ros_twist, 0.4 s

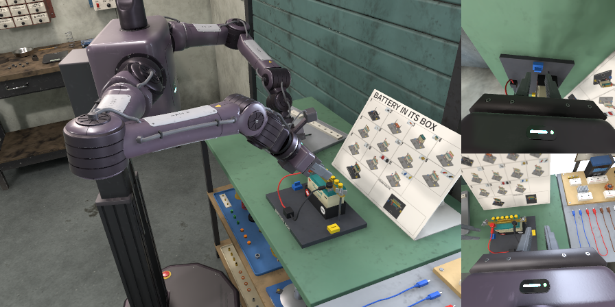R 494 -315 266, 68 19 -71, 27 -96 0, 26. L 476 -18 91, 13 -45 -89, 96 29 -1, 29. Base. Camera 283 -1086 814, 0 85 -52, 100 -5 -8

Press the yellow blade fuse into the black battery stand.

right_twist: {linear: {x: 0.000, y: 0.001, z: 0.000}, angular: {x: 0.00, y: 0.00, z: 0.00}}
right_gripper: {position: 0.026}
left_twist: {linear: {x: 0.003, y: 0.225, z: 0.017}, angular: {x: 0.26, y: 0.04, z: -0.54}}
left_gripper: {position: 0.029}
cmd_vel: {linear: {x: 0.000, y: 0.000}, angular: {z: 0.000}}
